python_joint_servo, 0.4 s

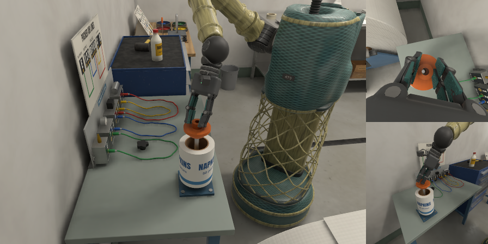R joints 135 23 44 100 -80 -43 -124, 863 -57 1103, 53 10 -84, 21 -98 1, 35. Torso joints 606. Base. Camera 1439 369 1577, -64 -53 -56, -64 77 0
arm.servo_j([2.351, 0.410, 0.772, 1.740, -1.392, -0.751, -2.161])
arm.gripper.move(0.035)
torso.move(0.606)
base.move(0.000, 0.000, 0.000)

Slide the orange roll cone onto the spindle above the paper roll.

arm.servo_j([2.332, 0.395, 0.738, 1.757, -1.439, -0.705, -2.112])
arm.gripper.move(0.025)
